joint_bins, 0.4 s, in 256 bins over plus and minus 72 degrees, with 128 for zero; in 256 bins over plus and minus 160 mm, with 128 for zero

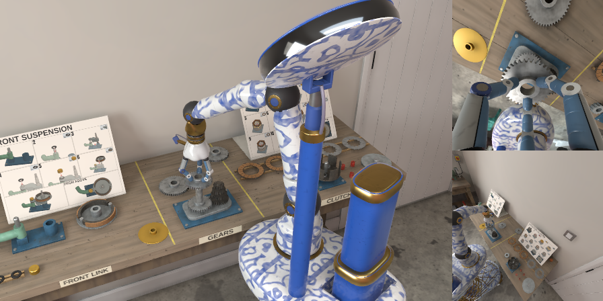R joints 0 10 14 112 -3 59 126, 440 87 159, 1 0 -100, -35 -94 0, 34, tips 0 -25 145, 21 12 145, -22 13 145. Torso joints 479. Base. Camera -603 923 1162, 61 -56 -56, -69 -72 -2

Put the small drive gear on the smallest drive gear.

128 129 128 129 128 125 127 34 128 128 128 128 128 128 128 128 128 128 128 128 128
